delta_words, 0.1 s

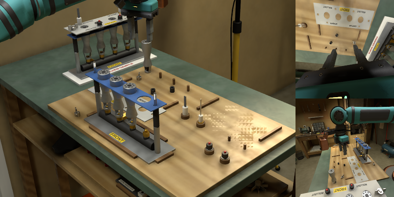R -48 552 1413, 0 100 -1, -87 0 49, 53. Camera 1608, -2 48 87, 100 5 0

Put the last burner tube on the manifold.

R right 7 down 15 away 72 ccw 5
